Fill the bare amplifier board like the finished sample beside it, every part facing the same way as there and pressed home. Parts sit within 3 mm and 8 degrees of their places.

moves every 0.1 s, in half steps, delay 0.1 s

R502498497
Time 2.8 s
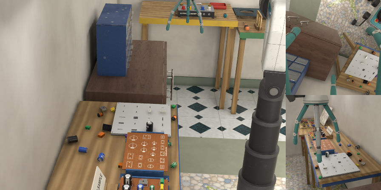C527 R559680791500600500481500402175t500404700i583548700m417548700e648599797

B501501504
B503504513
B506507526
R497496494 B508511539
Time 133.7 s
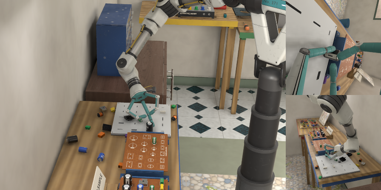C527 R517753672538551423474426438009t500500699i514508646m486508646e535642758

hold
hold
hold
hold
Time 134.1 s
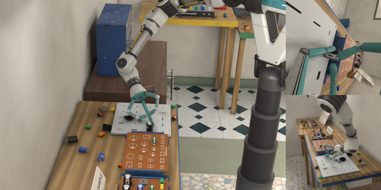C527 R517753672538551423474426438009t500500699i514508646m486508646e535642758

hold
Rt500516494
hold
hold
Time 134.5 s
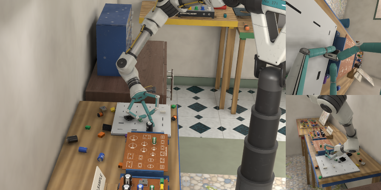C527 R517753672538551423474426438009t500500700i514508646m486508646e535642758

hold
hold
hold
hold
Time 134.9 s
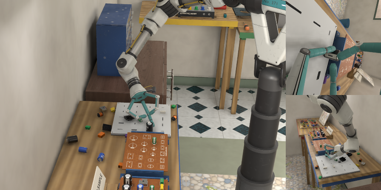C527 R517753672538551423474426438009t500500700i514508646m486508646e535642758

hold
hold
hold
hold
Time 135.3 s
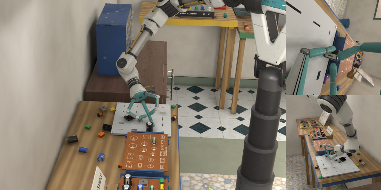C527 R517753672538551423474426438009t500500700i514508646m486508646e535642758

Rt500515493
hold
hold
hold
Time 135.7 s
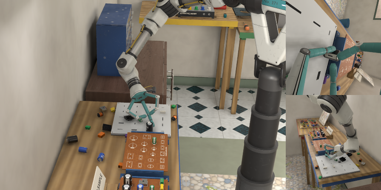C527 R517753672538551423474426438009t500500700i514508646m486508646e535642758

hold
hold
hold
Rt500514494
